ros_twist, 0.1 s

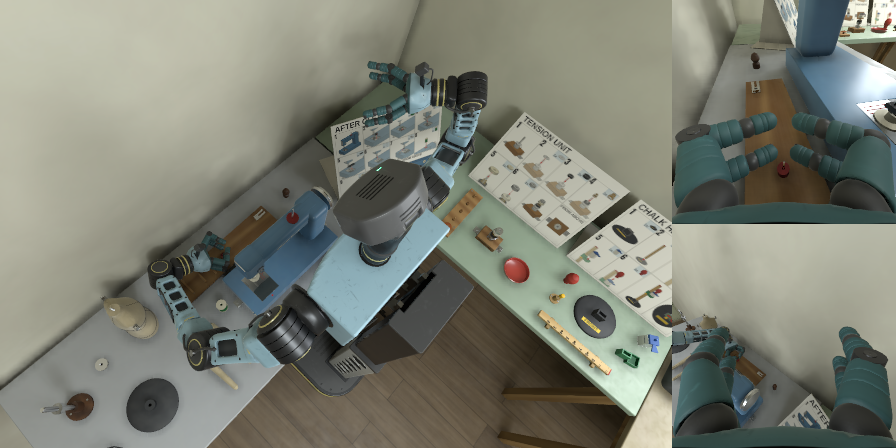R 304 -265 574, 78 56 -28, 61 -79 10, 112, tips 19 -66 131, 19 66 131, -19 66 131, -19 -66 131. L 432 138 56, -20 -92 -34, -98 21 0, 12, tips 19 14 109, 19 -14 109, -19 -14 109, -19 14 109. Base. Camera -2 308 1290, 18 -35 -92, -73 -68 12

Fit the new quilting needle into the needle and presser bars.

right_twist: {linear: {x: 0.000, y: 0.000, z: 0.000}, angular: {x: 0.00, y: 0.00, z: 0.00}}
right_gripper: {position: 0.112}
right_thumb: {thumb_x: 0.000, thumb_y: 0.000, thumb_z: 0.000}
right_index: {index_x: 0.000, index_y: 0.000, index_z: 0.000}
right_middle: {middle_x: 0.000, middle_y: 0.000, middle_z: 0.000}
right_ring: {ring_x: 0.000, ring_y: 0.000, ring_z: 0.000}
left_twist: {linear: {x: 0.000, y: 0.000, z: 0.000}, angular: {x: 0.00, y: 0.00, z: 0.00}}
left_gripper: {position: 0.017}
left_thumb: {thumb_x: 0.000, thumb_y: 0.012, thumb_z: -0.002}
left_index: {index_x: 0.000, index_y: 0.000, index_z: 0.000}
left_middle: {middle_x: 0.000, middle_y: 0.000, middle_z: 0.000}
left_ring: {ring_x: 0.000, ring_y: 0.000, ring_z: 0.000}
cmd_vel: {linear: {x: 0.000, y: 0.000}, angular: {z: 0.00}}
